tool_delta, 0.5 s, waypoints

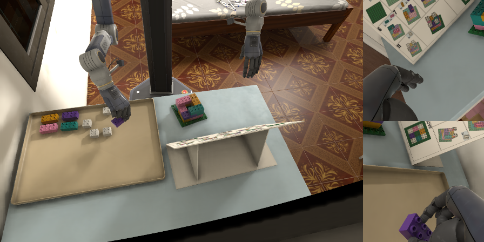R -218 747 505, -13 98 -17, 80 1 -60, 13, tips 20 28 124, 16 68 125, 6 45 63, -10 42 56, -22 42 51. L 311 704 768, 0 100 0, -3 0 100, 96, tips 15 12 123, 21 -106 124, 4 -106 125, -12 -107 122, -28 -104 102. Base. Camera 836, 3 84 55, 100 -4 0

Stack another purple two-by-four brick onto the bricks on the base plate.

R580564471491501457487t500531487i503469487m500499501r500500500l501499501 L500501500500500501500t500500500i500500500m500500500r500500500 B500500500
